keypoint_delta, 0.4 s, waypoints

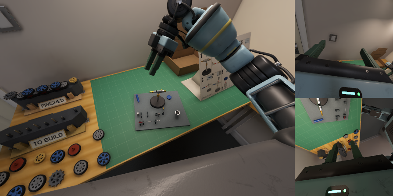R 11 262 361, -42 85 -33, 36 -18 -92, 40. L -479 -20 147, -11 7 99, 99 -6 11, 110. Base. Head -11 50. Camera 1344, 0 77 64, 100 0 0

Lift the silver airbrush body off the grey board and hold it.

R473570504623529566597541557 L500500500 B500500500 E500500
